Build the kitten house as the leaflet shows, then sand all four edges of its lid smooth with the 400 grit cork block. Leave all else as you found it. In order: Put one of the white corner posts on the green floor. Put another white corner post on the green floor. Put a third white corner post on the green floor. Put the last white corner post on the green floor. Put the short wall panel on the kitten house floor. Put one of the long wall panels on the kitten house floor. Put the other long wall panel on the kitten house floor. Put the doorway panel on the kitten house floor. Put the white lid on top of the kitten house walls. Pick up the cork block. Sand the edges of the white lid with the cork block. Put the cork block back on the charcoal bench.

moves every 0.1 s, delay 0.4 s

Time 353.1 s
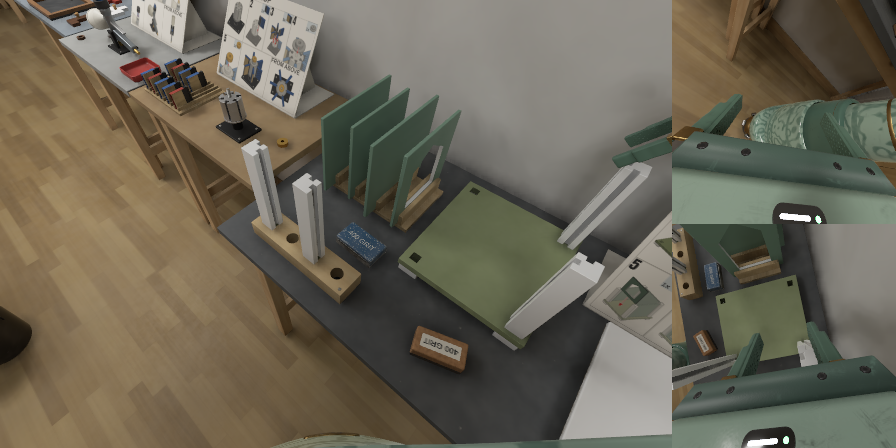C553 R619593361461585536567499574062e632544269 L414685245554562557584460464110e400588183 E498552

R445499496501499502500
R446499496501499502500
R446500496
R446500496501500501500
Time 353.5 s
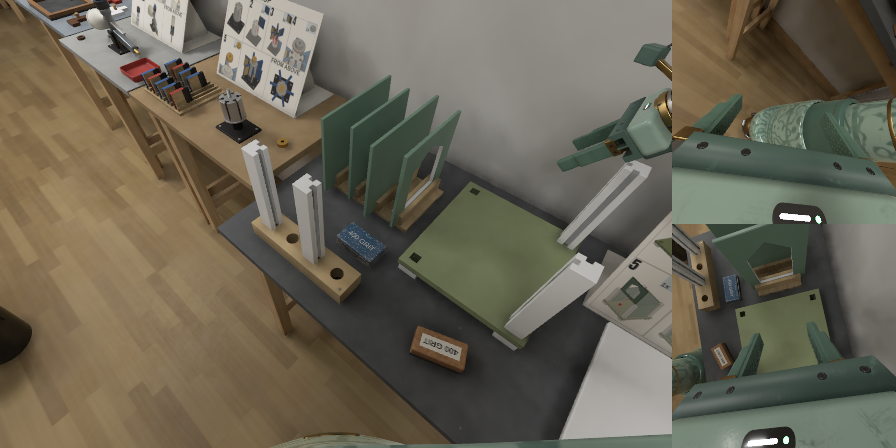C553 R596593359459583538567499574062e633544267 L414685245554562557584460464110e400588183 E498552

R445500495502500501500e488502520
R446499495502500502500
R447499496
R446500496501500501500
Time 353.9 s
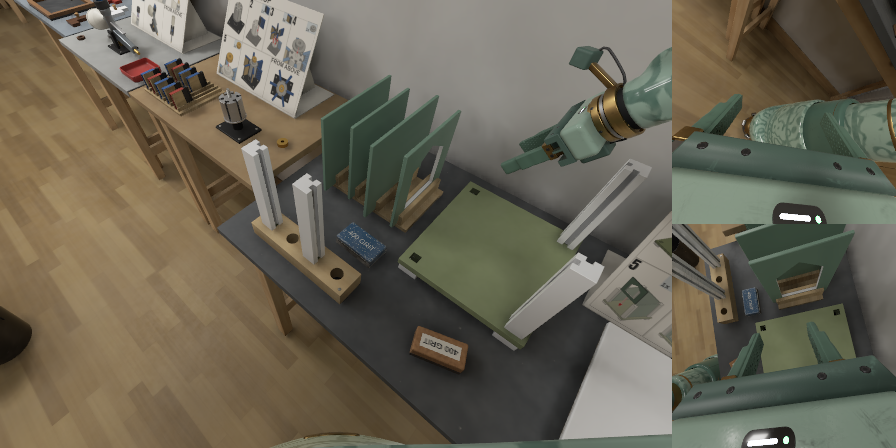C553 R572593357457582539567500574062e630546272 L414685245554562557584460464110e400588183 E498552

R446500496501500501500
R446499496501500502500
R446499495
R446500495501499501500
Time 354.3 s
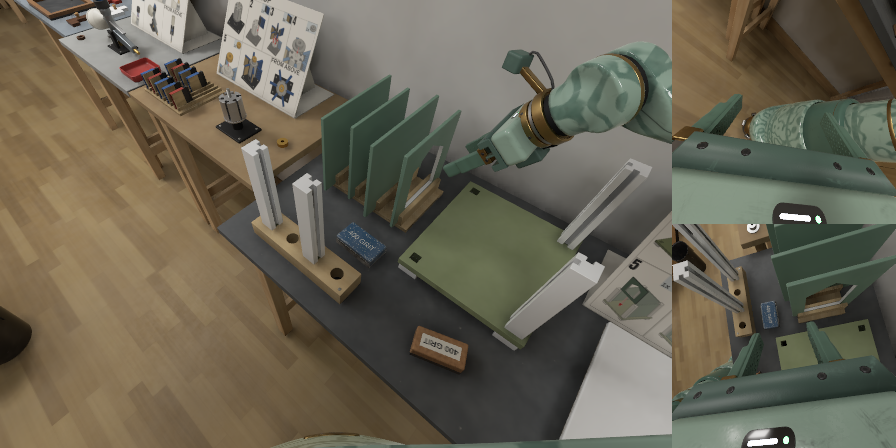C553 R545592355456580541567499574062e622548284 L414685245554562557584460464110e400588183 E498552

R446499496502499501500
R446499496502500501500
R447499496e461501522
R448500497501500502500e458501520
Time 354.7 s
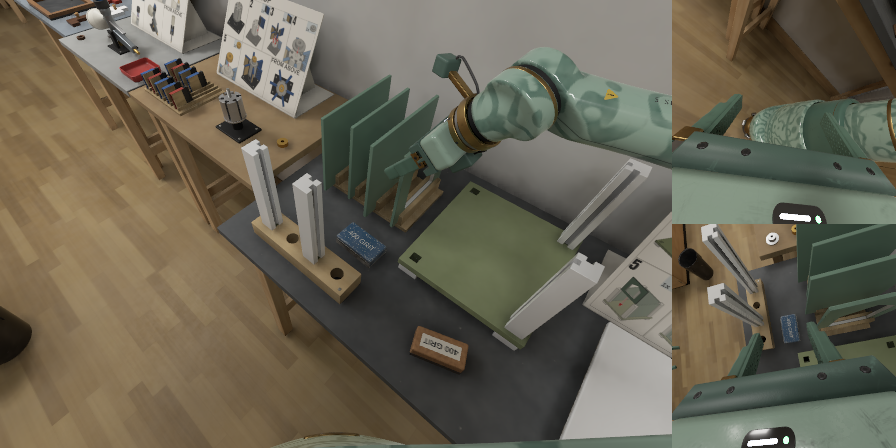C553 R524592353454579542567500574062e612551293 L414685245554562557584460464110e400588183 E498552

R452502499
R465507504501500501500
R479510508
R491507507
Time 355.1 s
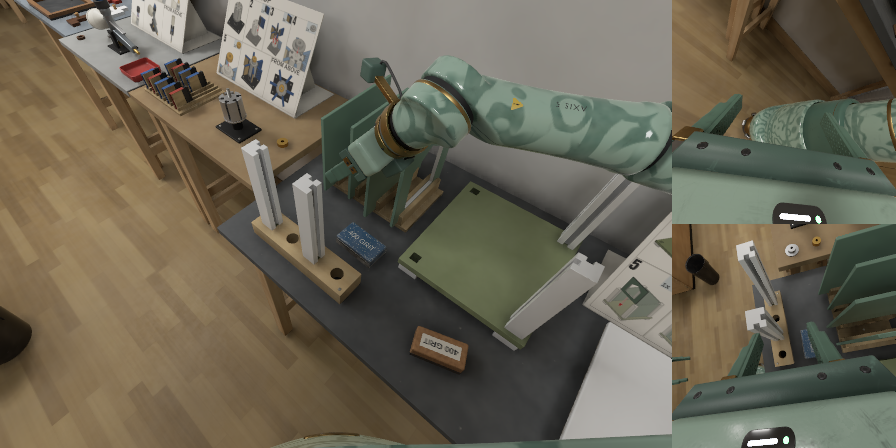C553 R501592351453577543567499575062e595553304 L414685245554562557584460464110e400588183 E498552

hold
R501500500
hold
hold
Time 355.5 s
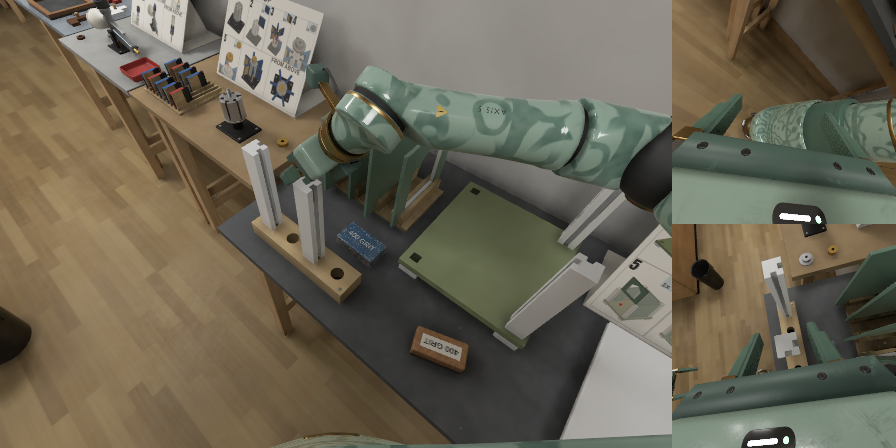C553 R485595352452576543567499575062e581555308 L414685245554562557584460464110e401588182 E498552

hold
hold
R501500500
hold
hold
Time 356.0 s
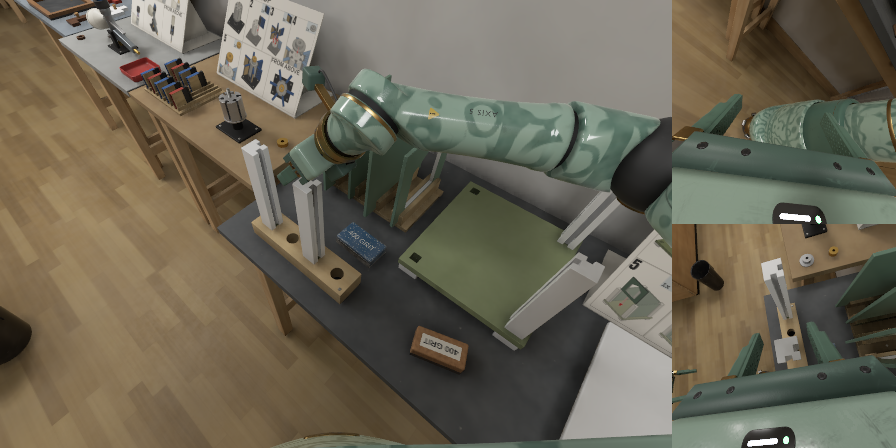C553 R484596353452576544567499575062e580555308 L414685245554562557584460464110e400588183 E498552

hold
R500512500
R500525499
R500529499
R501526499
R501522499
R500517500
